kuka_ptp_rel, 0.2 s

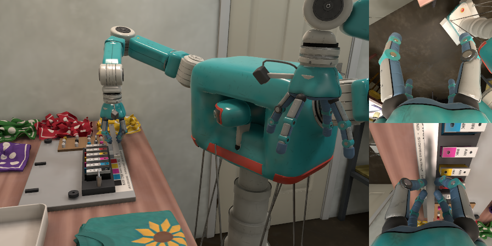R joints 98 89 -98 133 -82 71 -51, 343 -323 107, 0 1 -100, 36 -93 -1, 23, tips 0 -18 122, 19 0 123, 0 19 122, -18 0 123. L joints 100 94 -61 124 -57 104 -32, 316 333 301, 1 1 -100, 0 -100 -1, 126, tips 0 73 123, 73 0 123, 0 -73 123, -73 0 123. Torso joints 379. Base. Camera 817 598 488, -62 -73 -30, -77 64 3

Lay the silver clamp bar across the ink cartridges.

R: PTP_REL {A1 1.85, A2 -5.76, A3 -0.68, A4 -6.81, A5 2.23, A6 0.13, A7 -1.28}
R: GRIP(8.0)
L: PTP_REL {A1 -0.19, A2 0.11, A3 -0.08, A4 0.21, A5 -0.12, A6 -0.23, A7 -0.04}
SET_torso({t1 1.4})
